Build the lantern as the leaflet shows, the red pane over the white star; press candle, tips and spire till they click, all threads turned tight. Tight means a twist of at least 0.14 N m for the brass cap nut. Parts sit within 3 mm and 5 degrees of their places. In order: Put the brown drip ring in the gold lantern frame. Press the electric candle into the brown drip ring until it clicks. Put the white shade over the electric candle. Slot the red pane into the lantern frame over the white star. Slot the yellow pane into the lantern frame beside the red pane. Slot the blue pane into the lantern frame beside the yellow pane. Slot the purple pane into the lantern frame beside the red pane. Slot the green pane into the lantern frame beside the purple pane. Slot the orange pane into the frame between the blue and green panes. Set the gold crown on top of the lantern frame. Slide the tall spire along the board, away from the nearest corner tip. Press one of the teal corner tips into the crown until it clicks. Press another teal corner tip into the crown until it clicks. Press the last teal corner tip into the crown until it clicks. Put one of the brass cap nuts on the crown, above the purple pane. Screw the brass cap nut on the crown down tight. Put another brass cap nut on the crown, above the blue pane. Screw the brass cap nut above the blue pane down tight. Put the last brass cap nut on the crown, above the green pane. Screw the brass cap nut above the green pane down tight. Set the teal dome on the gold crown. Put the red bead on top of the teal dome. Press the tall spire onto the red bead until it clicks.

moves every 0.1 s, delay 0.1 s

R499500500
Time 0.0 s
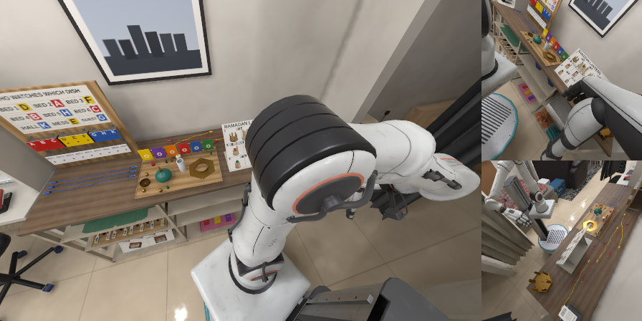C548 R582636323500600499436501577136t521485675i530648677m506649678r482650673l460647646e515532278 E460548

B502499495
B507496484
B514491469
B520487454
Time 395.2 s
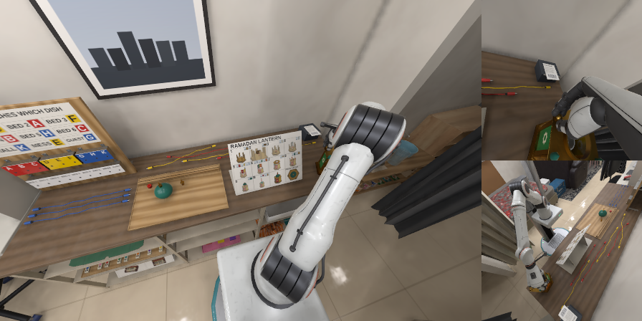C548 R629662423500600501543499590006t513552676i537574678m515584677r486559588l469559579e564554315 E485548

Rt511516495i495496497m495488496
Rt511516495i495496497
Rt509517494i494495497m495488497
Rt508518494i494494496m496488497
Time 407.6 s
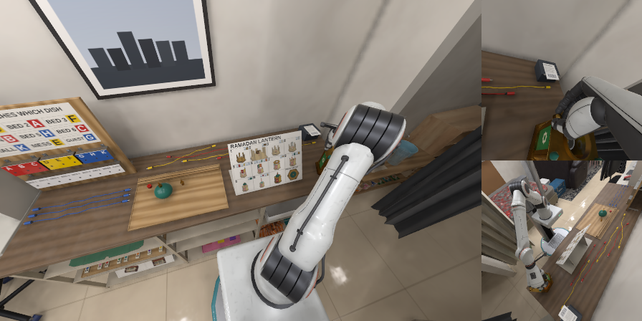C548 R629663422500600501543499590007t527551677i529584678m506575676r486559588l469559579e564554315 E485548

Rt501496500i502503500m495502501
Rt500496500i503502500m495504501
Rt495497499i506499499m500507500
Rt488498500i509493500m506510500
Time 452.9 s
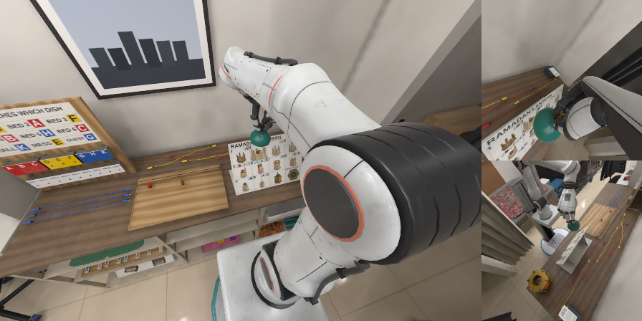C548 R527603391502600501582498557005t521550676i534579678m508574677r485561579l469560572e529532268 E485548

R567503511
R567506511
R566508511i497487495m500495497
R564510510
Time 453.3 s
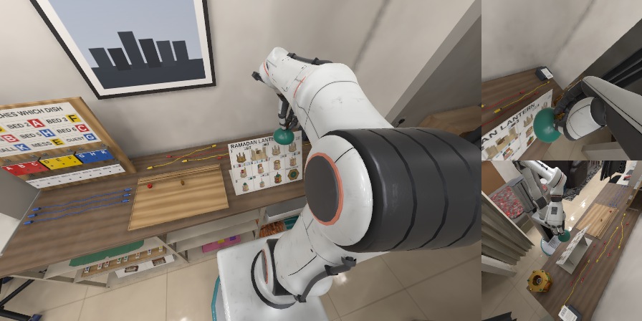C548 R555605396502600501582498557005t521550676i534579678m508574678r485561579l469560572e529532268 E485548

R565513510
R563516510
R562517510
R563519510
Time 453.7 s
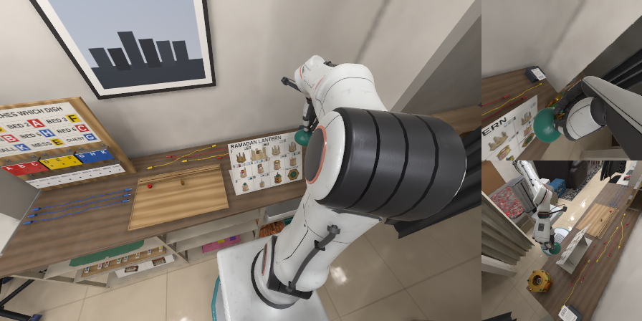C548 R582612400502600501582498557005t521550676i534579678m509574677r485561579l469560572e531532276 E485548

R562521510
R563522510
R561521509
R561521509502500498500
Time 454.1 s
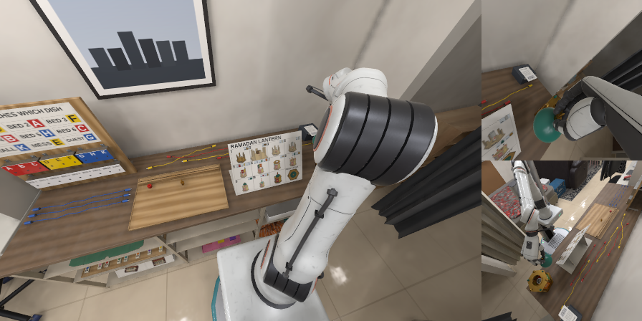C548 R609621404502600500582498557005t521550676i534579678m509574677r485561579l469560572e538535288 E485548

R563522510
R560521509
R556521508
R544521506
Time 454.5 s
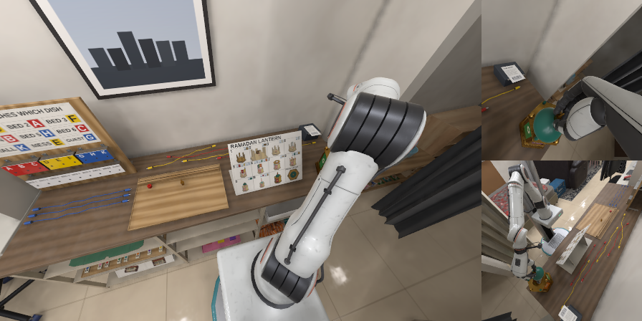C548 R635631408502600501582498557005t521550676i534579678m509574677r485561579l469560572e551541300 E485548

R526522504
R510517501
R503507499
R501500499
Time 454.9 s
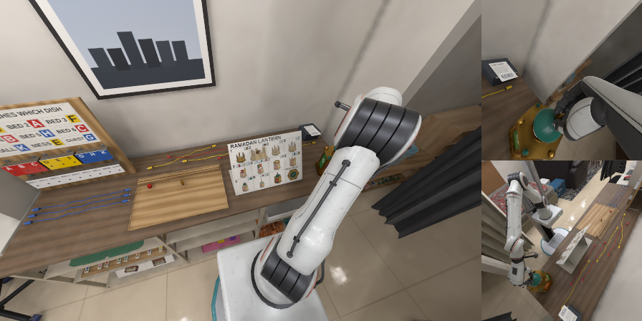C548 R644640410503600501582497557005t521550676i534579678m509574677r485561579l469560572e558547306 E485548

hold
Rt502518494i496486494m500495498
hold
R499498499
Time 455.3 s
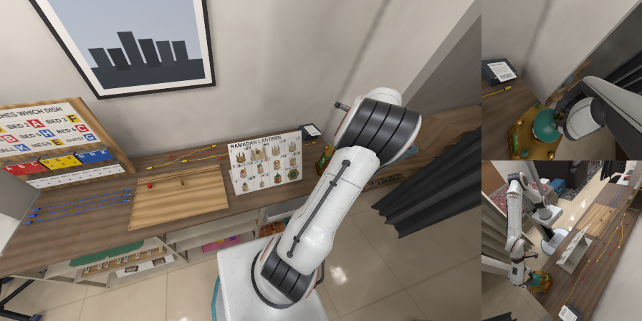C548 R645640410503600502582496557005t521550676i534579678m509574677r485561579l469560572e558547307 E485548

R498498499
hold
R498498499
hold
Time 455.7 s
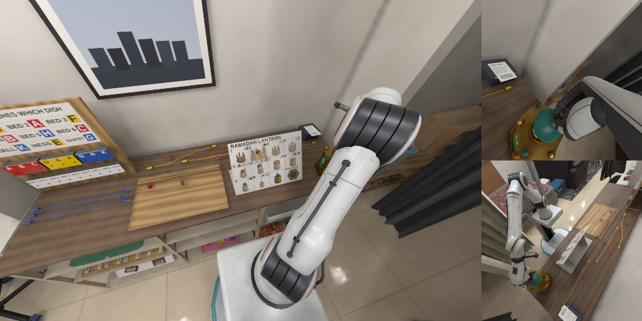C548 R644640410504600502582496557005t521550676i534579678m509574678r485561579l469560572e558547307 E485548

hold
R498502498
R497506497500500499500
R497507497
R498506498500500499500
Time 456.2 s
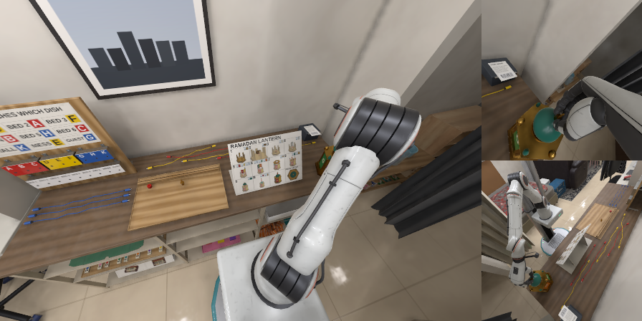C548 R644642409504600502582496557005t521550676i534579678m509574678r485561579l469560572e558546306 E485548

R499505499
R499505499
R499504499
hold
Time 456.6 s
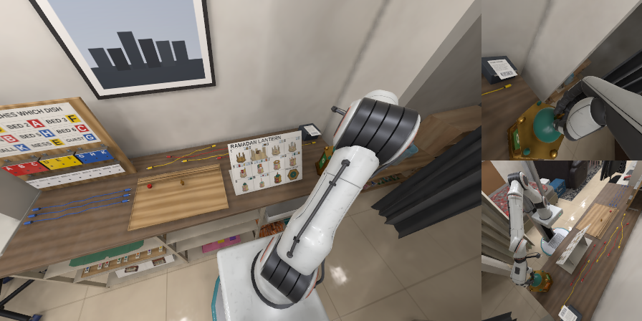C548 R644644409505600502582495557005t521550676i534579678m509574677r485561579l469560572e558547307 E485548

hold
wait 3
Rm500496499
hold
hold
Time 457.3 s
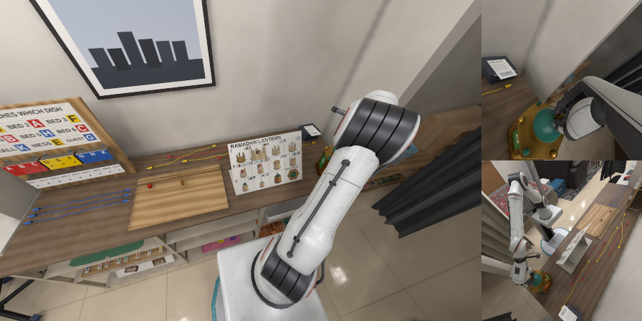C548 R644644409505600502582495557005t521550676i534579678m509574678r485561579l469560572e558547307 E485548

hold
hold
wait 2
Rt501509497i498493497m500498499
Rt501500500i500499500m500499500
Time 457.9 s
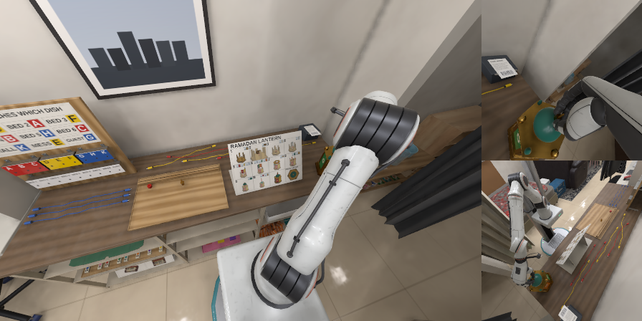C548 R644645409505600502582495557005t521550676i534579678m509574678r485561579l469560572e558547307 E485548

Rt500499500i500501500m500501500
Rt500499500i500502500m500502500
Rt499499500i500502500m500503500
Rt500498500i500502500m500504500
Rt500493500i500508500m500514500r500498505l501497503
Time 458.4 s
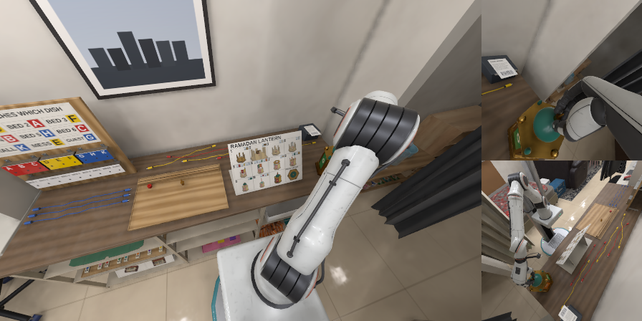C548 R644645409505600502582495557010t521547676i534582678m509576678r485561579l469560572e558547307 E485548

Rt500494500m500517500l500498504
Rt500498500m500511500r500497509l501497508
Rm500502500r500499506l500499505
Rr500500505l501500503
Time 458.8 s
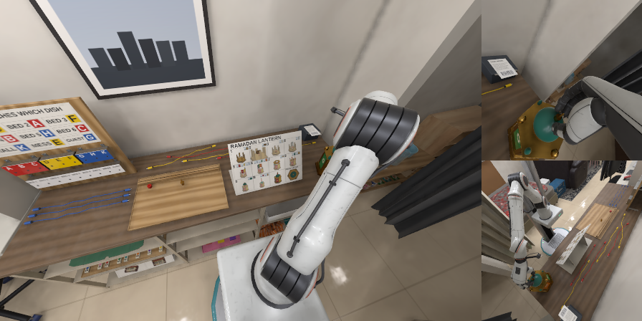C548 R644645409505600502582495557028t521541676i534590678m509592678r486558586l469557577e558547307 E485548

Rr500500503l501500502
Rr500499504l501500502
Rr500500503l500500502
R499492499r500499502l500500502
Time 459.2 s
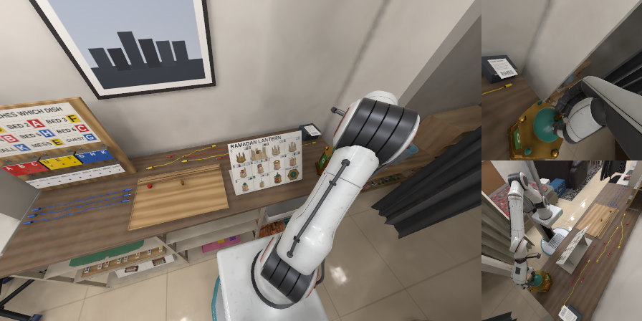C548 R644645409505600502582495557027t521542677i534590678m509591677r486558592l470556582e558547307 E485548

R499480499
R499472499l501499501
R499472499
R499480499l501500501
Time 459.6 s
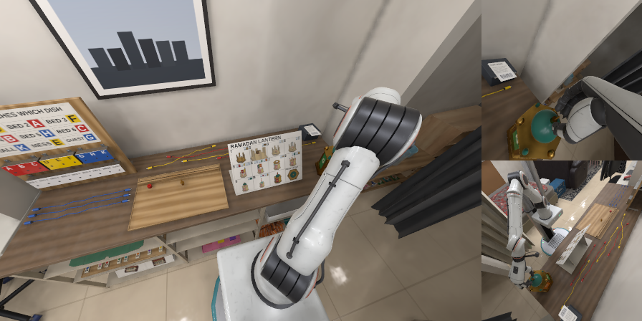C548 R644638409505600502582495557027t521542676i534590678m509591677r486557594l469556584e557546305 E485548

hold
R499497499
hold
hold
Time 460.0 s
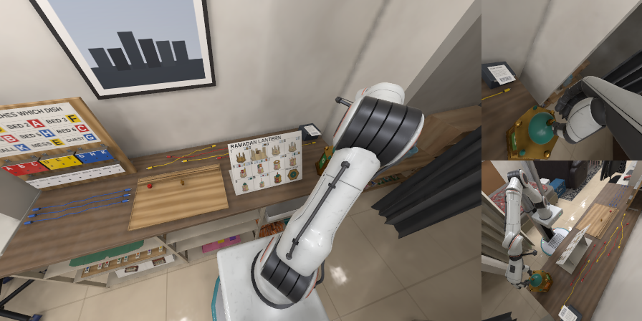C548 R644633409505600502582495557027t521542676i534590678m509591677r486557594l470556585e556545305 E485548

R486495498500497500500t500497500i500503500m500503500
R471490497500492500500
R455484497500487499500t500498500
R445483497500484500500
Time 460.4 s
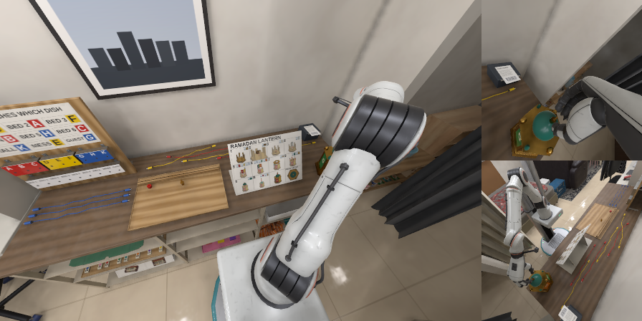C548 R638632409505600502579495561031t521540677i534593678m509593677r486557594l470556585e553543302 E485548

R439481496500483501500
R438481495499482501500
R437481496499482501500
R437482496499482501500
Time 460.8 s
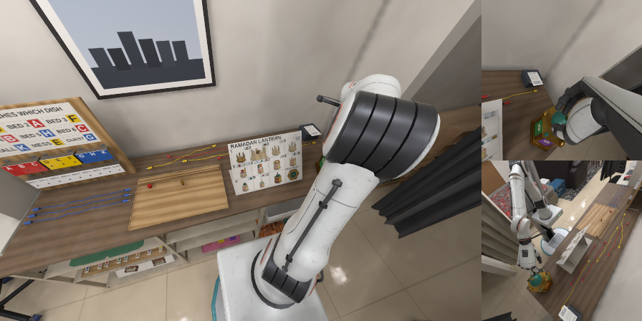C548 R613624408506600503561494579032t521540676i534593678m509594678r486557594l470556585e542536290 E485548

R436482497499482502500
R436484498499482502500
R437486499499482502500
R436488499499481502500
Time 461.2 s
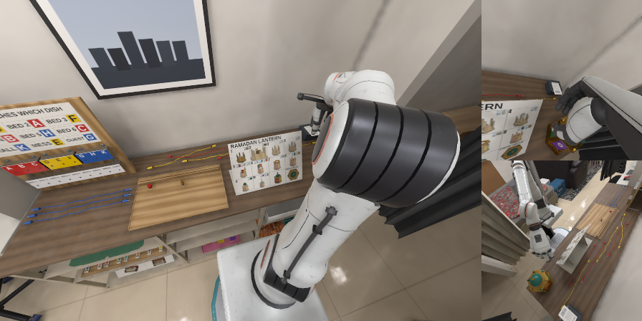C548 R586617407506600504538495592032t521540676i534593678m509594678r486557594l470556585e534533279 E485548

R435489500499481502500
R436491501499482502500
R435493503499482502500
R436496504499482502500
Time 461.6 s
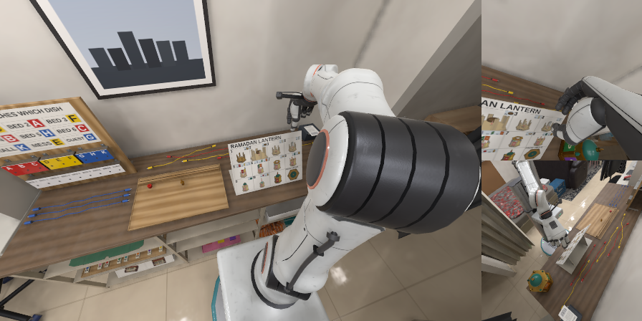C548 R558612407505600504511496599032t521540676i534593678m509594678r486557594l470556585e531532273 E485548

R435498505500481502500
R434499505500481502500
R435501506499482502500
R435503507499482502500
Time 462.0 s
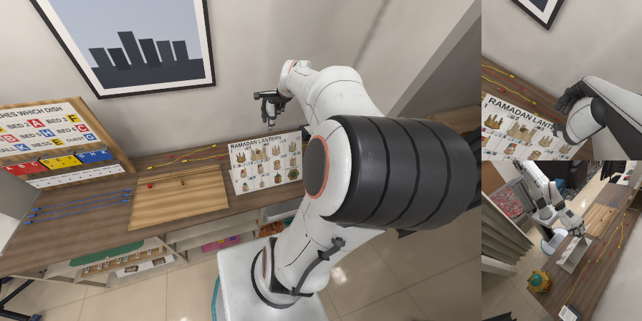C548 R530611409504600504483497599032t521540676i534593678m509594678r486557594l470556585e530532273 E485548

R437506506500482502500
R436508505500482502500
R437511502500482502500
R437513500500481502500
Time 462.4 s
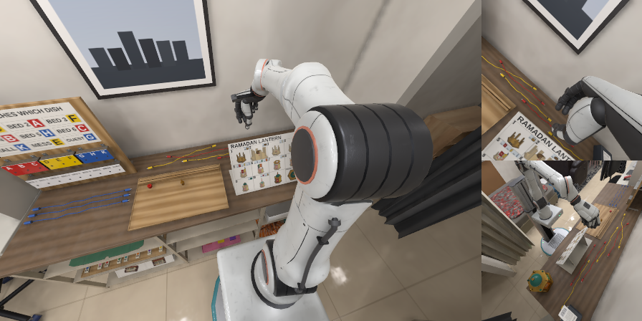C548 R502614412503600503457498590032t521540676i534593678m509594678r486557594l470556585e528533281 E485548

R438515498500481502500
R439518496499482502500
R441521493499482502500
R441524491500481502500
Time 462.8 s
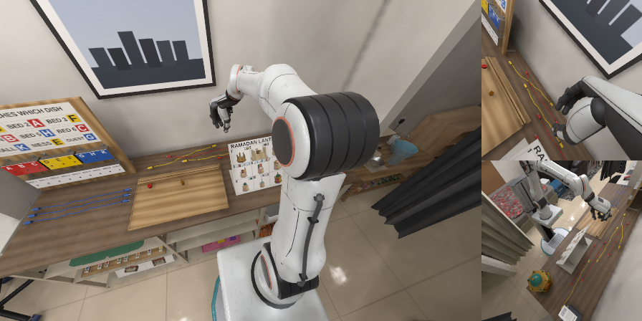C548 R475620412503600503434500575032t521540676i534593678m509594678r486557594l470556585e524535291 E485548

R442526489500481502500
R445528487500482502500
R447530484500482502500
R447532483500482502500
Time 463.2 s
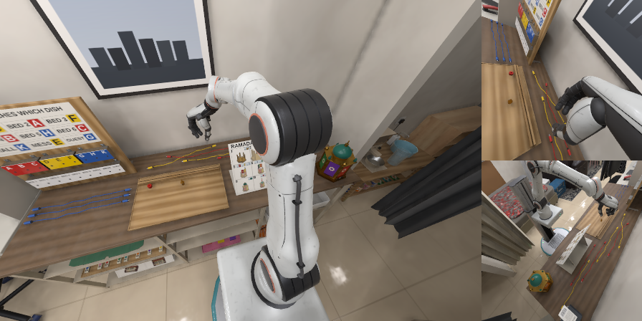C548 R450632407502600502415500553032t521540676i534593678m509594678r486557594l470556585e516539300 E485548

R447534482499482502500
R447534482499483502500
R448533481500483502500
R449533481500482502500
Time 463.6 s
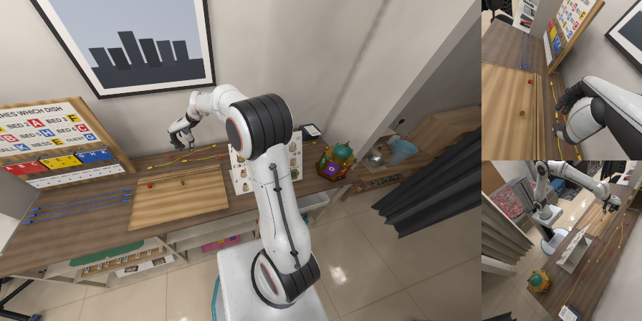C548 R426646400501600501404501529032t521540676i534593678m509594678r486557594l470556585e506546310 E485548

R448534481499482502500
R448535482499482502500
R449533482500483502500
R448534481500482502500
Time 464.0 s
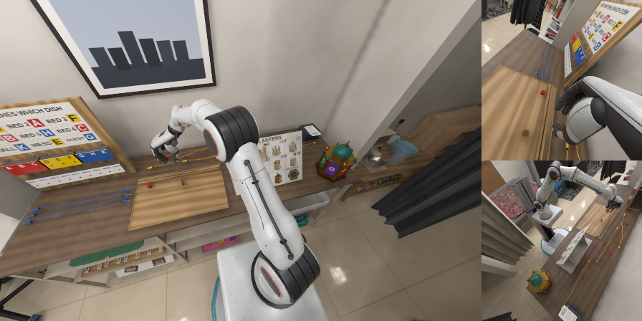C548 R404661392501600501400501502032t521540676i534593678m509594678r486557594l470556585e493558319 E485548

R449533482500482502500
R451533483499483502500
R457529485499486502500
R463526486500488502500
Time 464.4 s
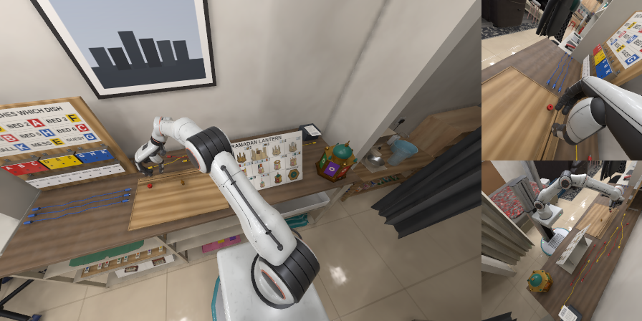C548 R381675385501600500403501475032t521540676i534593678m509594678r486557594l470556585e478578325 E485548

R470523489500489502500
R481523493500493501500
R490523496500497501500
R497513498
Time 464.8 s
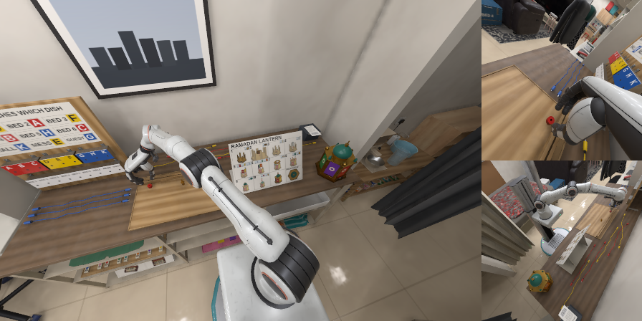C548 R368686380501600500408500460032t521540676i534593678m509594678r486557594l470556585e468599328 E485548

R500503500
R501498500
hold
R502501499
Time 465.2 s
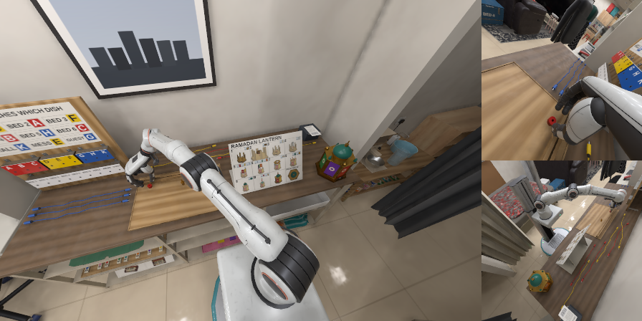C548 R367690380500600500409500459032t521540676i534593678m509594678r486557594l470556585e468603328 E485548

R503507500
R503514500t500504500i500496500m500497500
R503517499t500505500i500495500m500496500
R502514499t500505500i499495500m500496500
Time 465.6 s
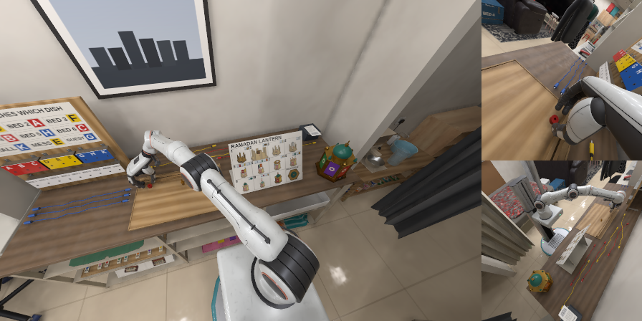C548 R367694380500600500409500459030t521541677i534592678m509593678r486557594l470556585e467604328 E485548

R502507499t500504500i499495500m500496500
R501501499t500504500i500495500m500496500
Rt500504500i500495500m500496500
Rt500499500i500499500m500496500
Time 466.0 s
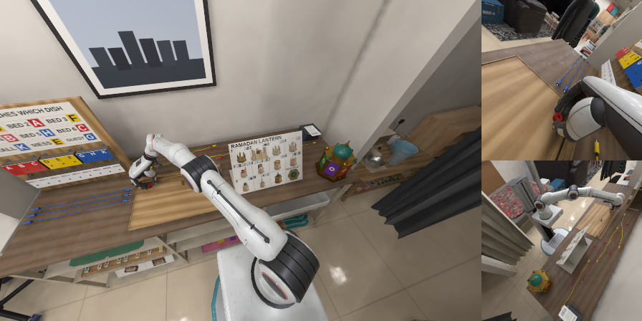C548 R367697380500600500409500460019t521546677i534586678m509587678r486557594l470556585e467606329 E485548

Rm500496500
Rm500496500
Rm500496500
Rt500502500i500498500m501500500
